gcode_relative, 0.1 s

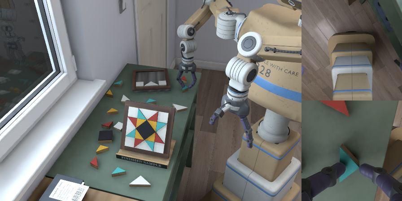R 1 -511 853, 0 0 -100, -58 81 0, 18, tips 0 -17 146, 0 18 147. L 347 -11 1073, 0 0 -100, 0 -100 0, 126, tips 0 75 146, 0 -74 147. Base. Camera 985 342 1730, -52 -61 -60, -75 66 -3

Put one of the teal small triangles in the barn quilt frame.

T1 G91 G1 X0.0 Y0.0 Z0.0 A0.0 B0.0 C0.0 S0.0
T1 M100 (thumb) 0.0 2.6 -0.2
T1 M100 (index) 0.0 -2.7 0.6
